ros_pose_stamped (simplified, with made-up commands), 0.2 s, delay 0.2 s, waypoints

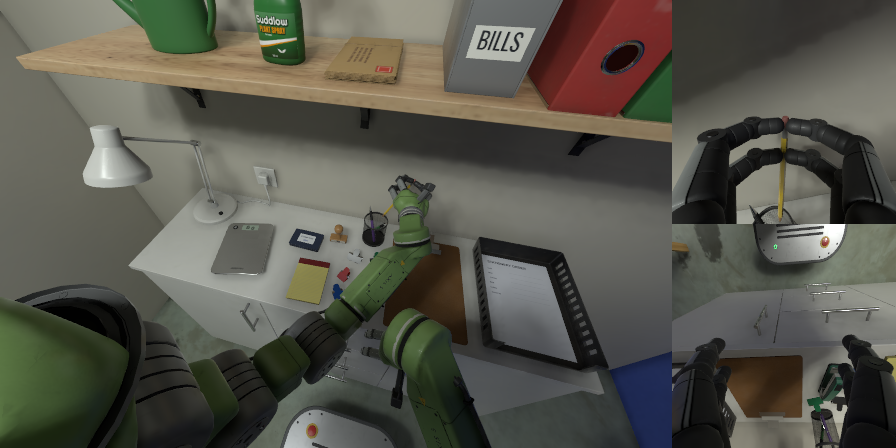R 305 -73 109, 24 -5 -97, 4 100 -4, 126, tips 18 -74 147, 18 74 147, -18 74 147, -18 -74 147. L 751 -40 234, 99 7 -13, 1 -91 -41, 1, tips 18 9 130, 18 -8 131, -18 -8 131, -18 9 130. Camera 109 19 729, 65 17 -74, 26 -97 0
right_pose: {position: {x: 0.3054, y: -0.0728, z: 0.1095}, orientation: {x: 0.019, y: 0.993, z: -0.021, w: 0.119}}
right_gripper: {position: 0.1261}
right_thumb: {thumb_x: 0.0184, thumb_y: -0.0738, thumb_z: 0.1467}
right_index: {index_x: 0.0184, index_y: 0.0736, index_z: 0.1467}
right_middle: {middle_x: -0.0184, middle_y: 0.0736, middle_z: 0.1467}
right_ring: {ring_x: -0.0184, ring_y: -0.0737, ring_z: 0.1467}
left_pose: {position: {x: 0.7506, y: -0.0396, z: 0.2342}, orientation: {x: -0.739, y: 0.133, z: -0.640, w: 0.162}}
left_gripper: {position: 0.0011}
left_thumb: {thumb_x: 0.0184, thumb_y: 0.0093, thumb_z: 0.1302}
left_index: {index_x: 0.0184, index_y: -0.0078, index_z: 0.1307}
left_middle: {middle_x: -0.0184, middle_y: -0.0081, middle_z: 0.1306}
left_ring: {ring_x: -0.0184, ring_y: 0.0086, ring_z: 0.1305}

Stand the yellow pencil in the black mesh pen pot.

right_pose: {position: {x: 0.3052, y: -0.0726, z: 0.1095}, orientation: {x: 0.018, y: 0.993, z: -0.024, w: 0.112}}
left_pose: {position: {x: 0.7465, y: -0.0155, z: 0.1753}, orientation: {x: -0.738, y: 0.137, z: -0.640, w: 0.163}}
left_gripper: {position: 0.0002}
left_thumb: {thumb_x: 0.0184, thumb_y: 0.0036, thumb_z: 0.1271}
left_index: {index_x: 0.0184, index_y: 0.0027, index_z: 0.1242}
left_middle: {middle_x: -0.0184, middle_y: 0.0023, middle_z: 0.1242}
left_ring: {ring_x: -0.0184, ring_y: -0.0008, ring_z: 0.1255}
